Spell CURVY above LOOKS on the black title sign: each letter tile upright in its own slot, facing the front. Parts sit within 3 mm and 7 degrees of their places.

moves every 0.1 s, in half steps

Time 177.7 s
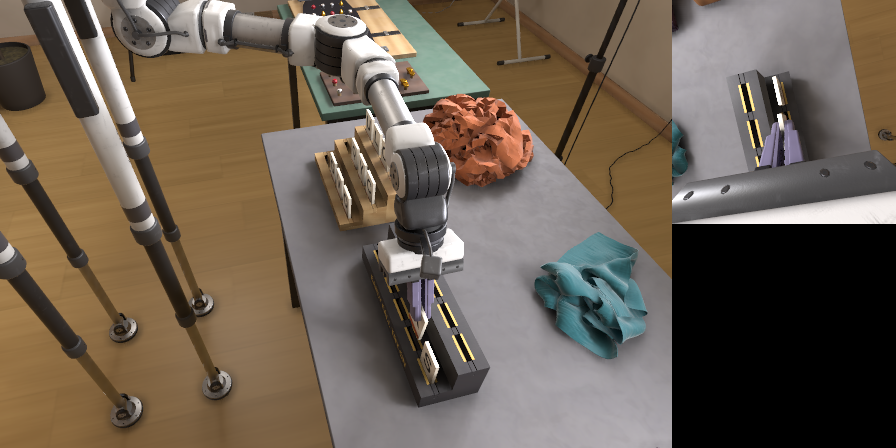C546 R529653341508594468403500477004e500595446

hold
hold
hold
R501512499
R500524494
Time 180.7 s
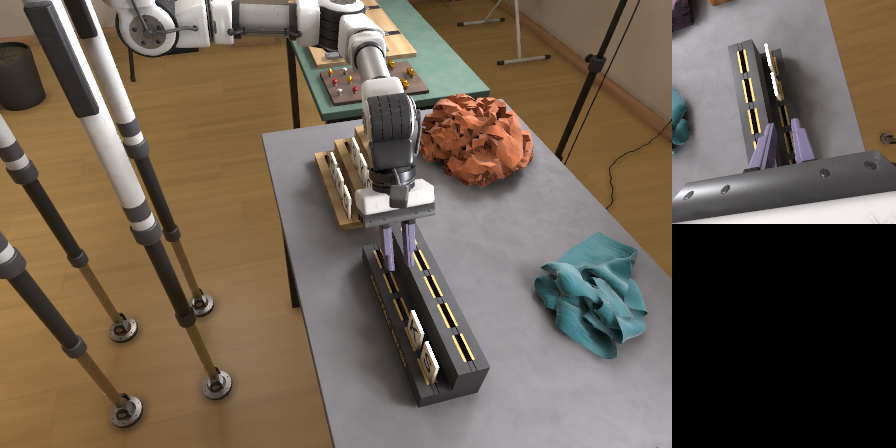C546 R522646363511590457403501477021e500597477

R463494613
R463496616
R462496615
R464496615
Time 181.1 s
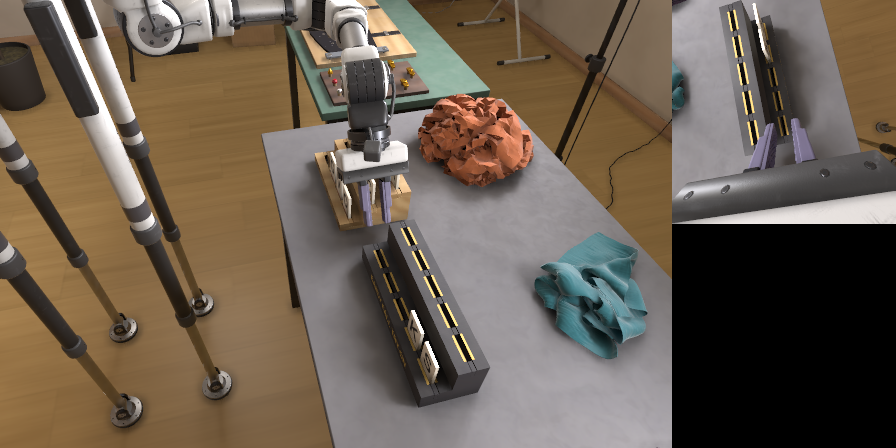C546 R515644386511590457403501477021e493597500

R464496615501500504500
R464500615
R463506613e421512600
R466522599e422522586
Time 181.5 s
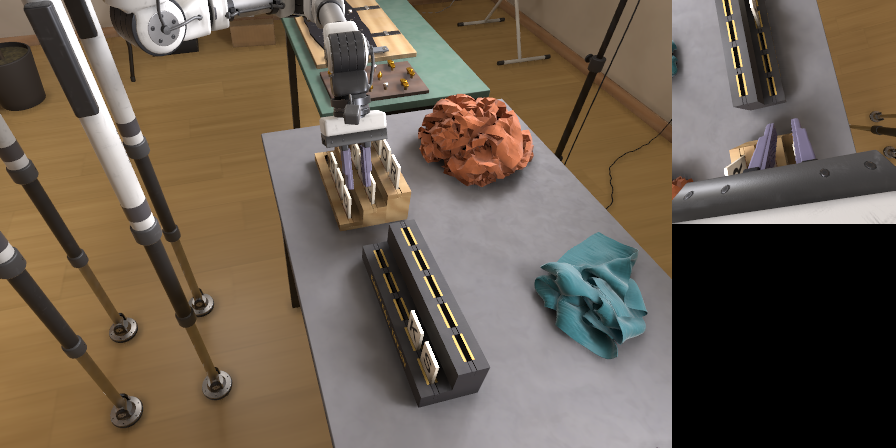C546 R508644409510590457403500477021e480598521

R474542578e432528562
R484554547e453530538
R492550521
R497534506
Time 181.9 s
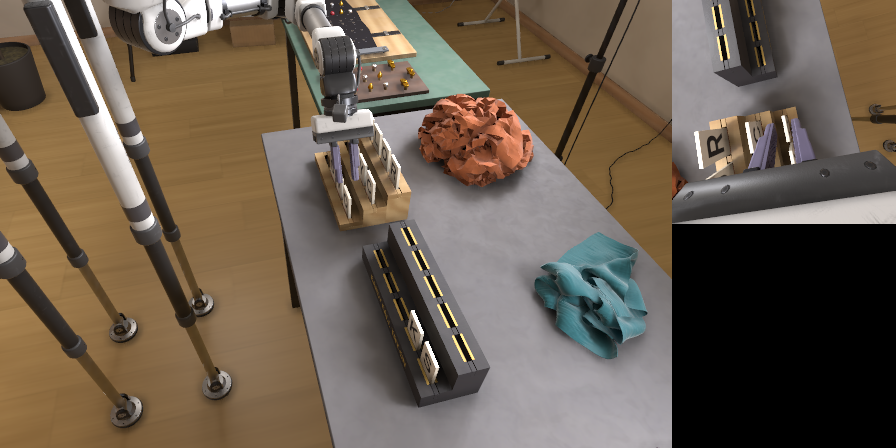C546 R504652420510590457403500477021e469604530

hold
hold
hold
R503512500
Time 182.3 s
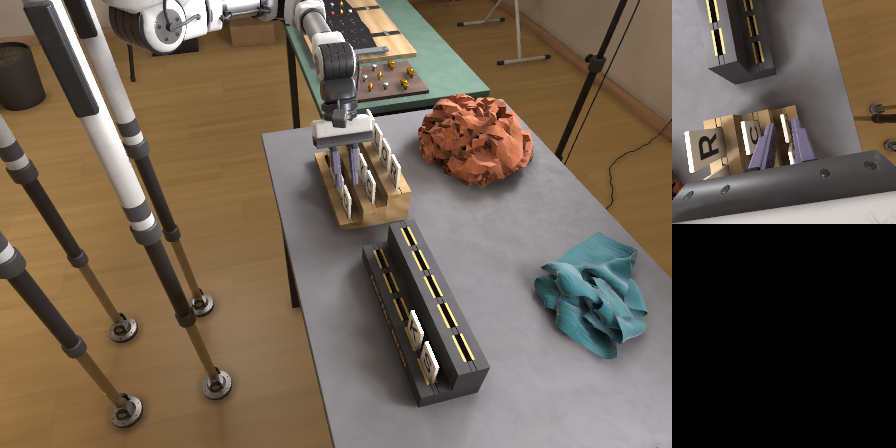C546 R504655420510590457403500477021e469604530

R504526499
R503538497
R501540499
R500534500
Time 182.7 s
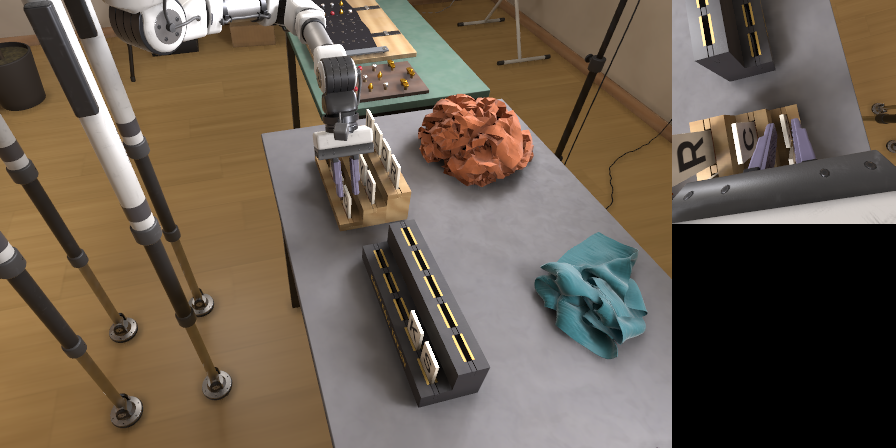C546 R504662420510590457403500477021e469607530

R500524500
R500512500
R500504500
hold
R500500500500500500478
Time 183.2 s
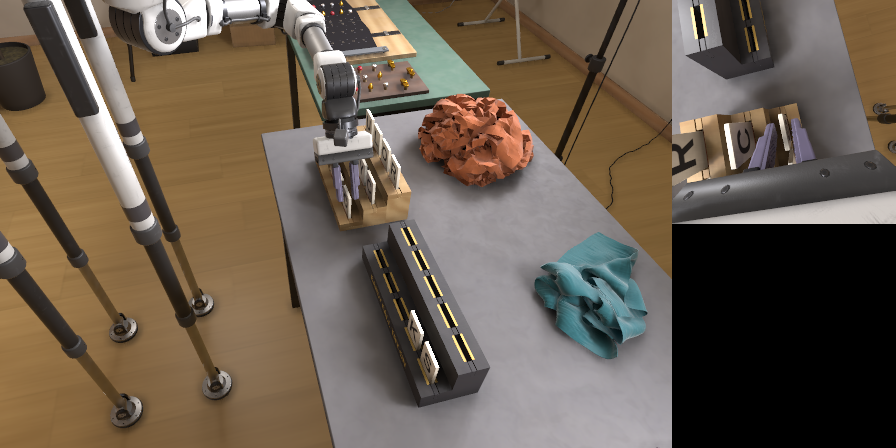C546 R504664420510590457403500477021e469609529

hold
R500500500
hold
hold
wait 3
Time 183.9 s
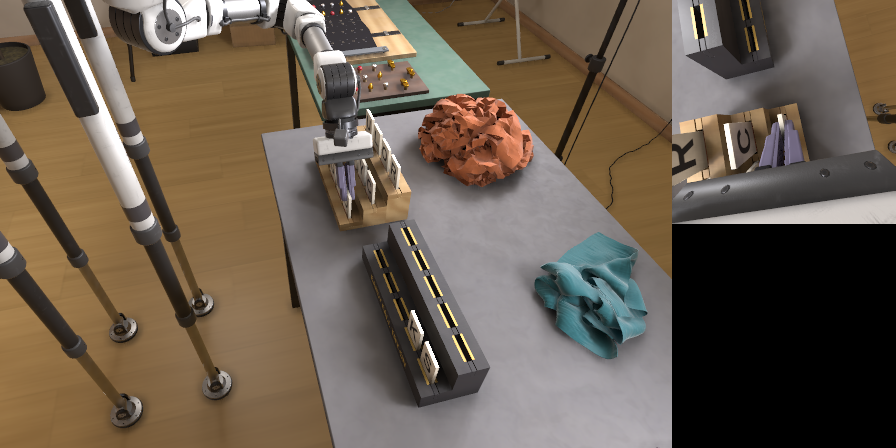C546 R504664420510590457403500477005e469609529

R500482500
R501462499
R505436487
R508422473501500499500
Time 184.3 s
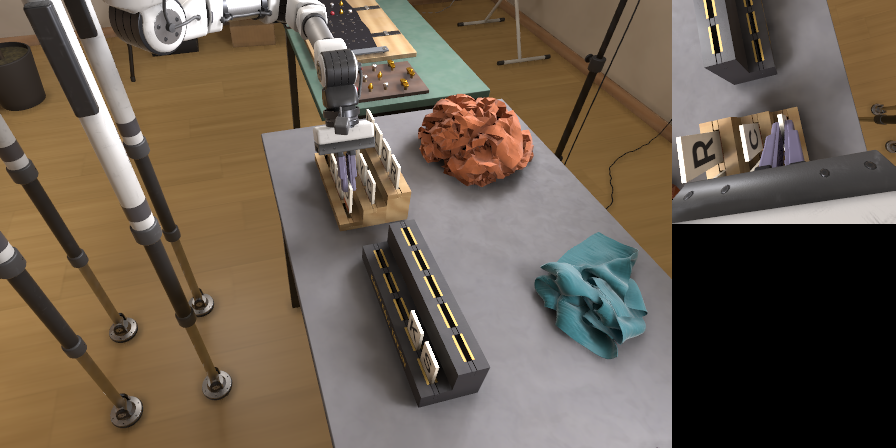C546 R505655418510590457403500477005e470606529

R519424444503500500500
R527438418504500502500
R534460398506500503500
R537474392506500500500
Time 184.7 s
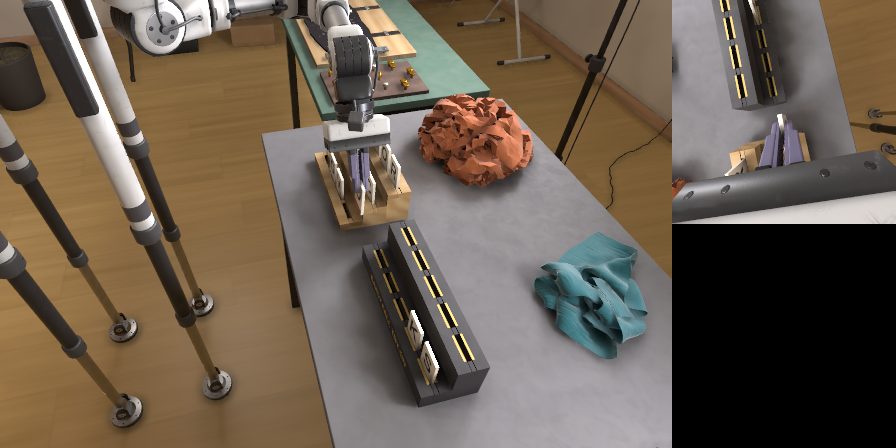C546 R509645404509591460403499477005e484597515

R537486390506500500500
R537492390506500500500
R538498388506500500500
R540502390506500500500
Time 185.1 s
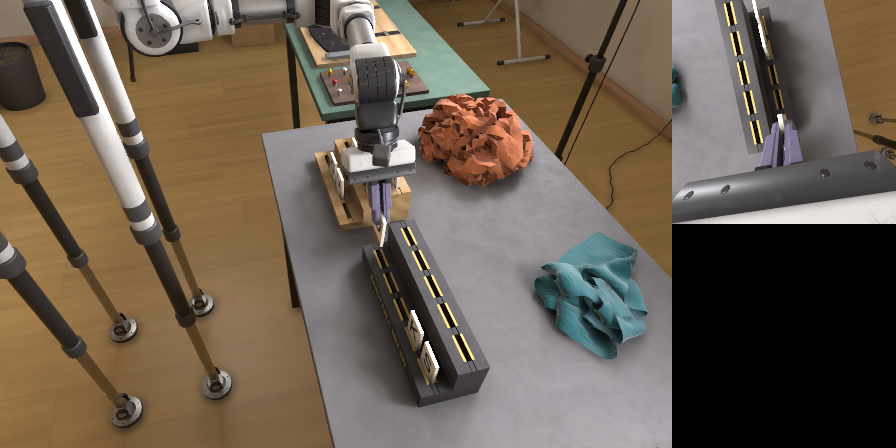C546 R518643379507593465403499477005e497593491

R538510391504498499500
R535518394504498499500
R532530405504500499500
R526538425504500499500
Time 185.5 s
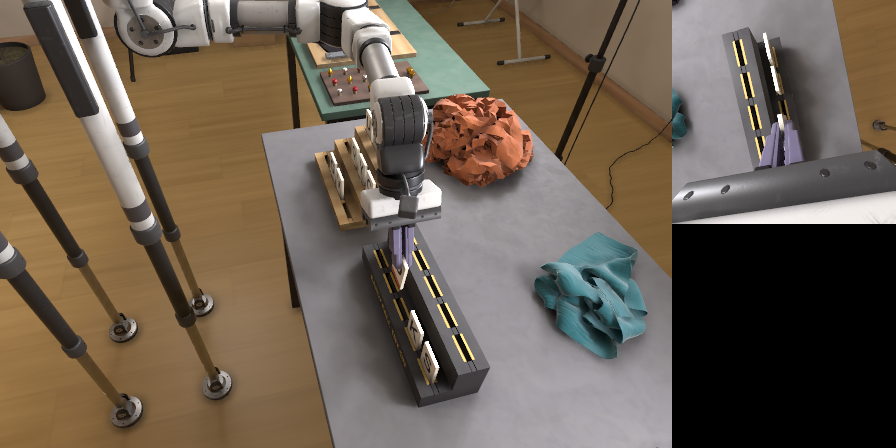C546 R524647358507595468403500477005e502592467

R519542455
R509536481500500500500
R506524497
R501510501
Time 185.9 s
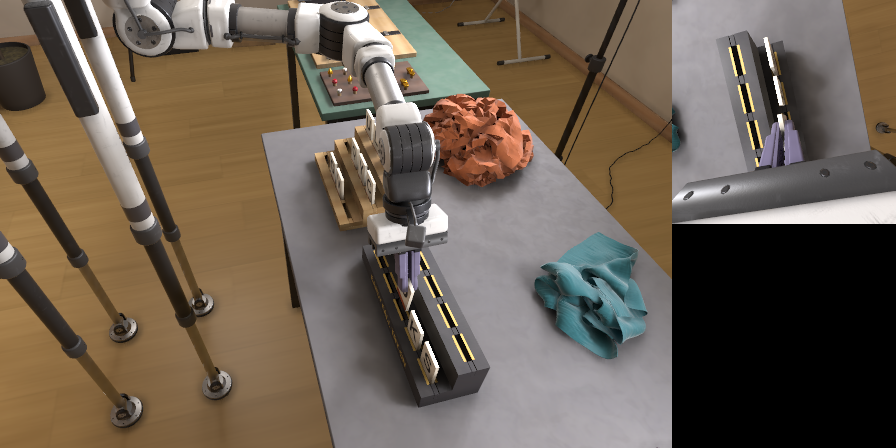C546 R526653354507595469403500477005e502595460

hold
hold
hold
R500514497
R500526494
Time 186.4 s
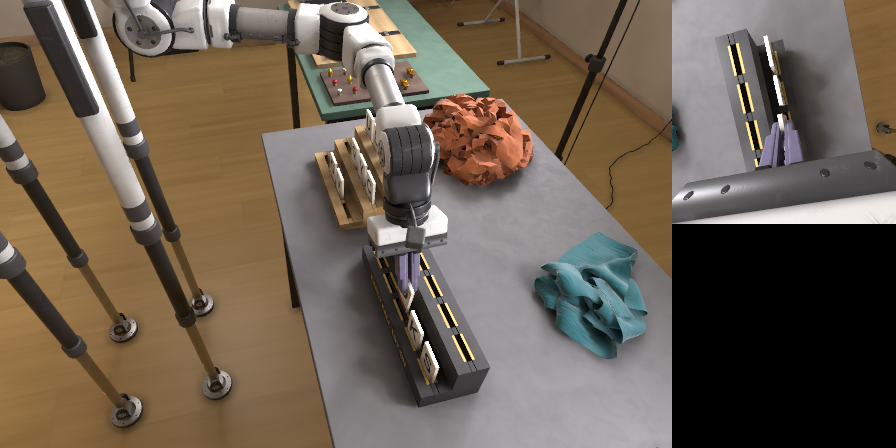C546 R526655354507595469403500477005e502596460

R500530492
R502522493
R500516497494500497500e498522507
R500514503489500497500e498526527
